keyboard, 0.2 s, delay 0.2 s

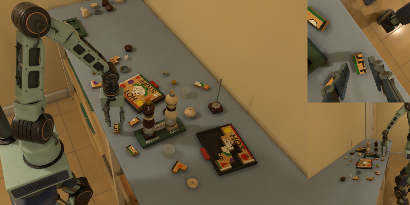R -169 1060 917, 0 100 1, -100 0 -7, 42. Base. Camera 1135, 0 72 70, 100 0 0

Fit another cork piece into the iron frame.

> f20 s1
